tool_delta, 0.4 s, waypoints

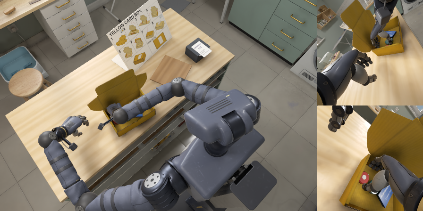R -258 1103 466, -1 100 0, -56 0 83, 61, tips 15 9 125, 21 85 126, 4 85 126, -12 85 122, -27 87 109. L -398 1031 372, 5 99 13, -44 14 -89, 37, tips 15 -21 124, 21 -73 125, 4 -73 125, -13 -73 122, -27 -75 110. Base. Camera 2025, -1 90 44, 100 1 0

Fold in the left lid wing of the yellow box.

R479495447501500484501t500500500i500500500m500500500r500499500l500500500 L497500495508499490501t500501500m500500500l500500500 B500500500
